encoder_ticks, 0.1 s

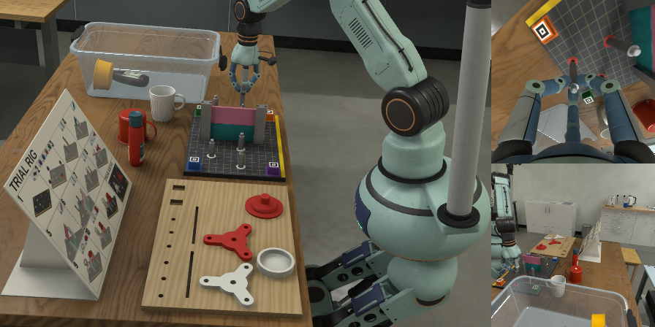R joints 49 36 84 10 54 -85, 356 -427 119, 0 1 -100, 86 50 0, 10, tips 0 -12 146, 12 7 146, -12 7 146. Torso joints 204. Base. Camera 416 1236 862, -5 -85 -52, -100 0 8
2604,2456,3005,2162,2661,1086,10,0,-12,146,12,7,146,-12,7,146,204,0,0,2048

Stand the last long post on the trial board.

2604,2459,3006,2162,2656,1086,0,0,1,139,-3,-2,137,5,-1,136,204,0,0,2048
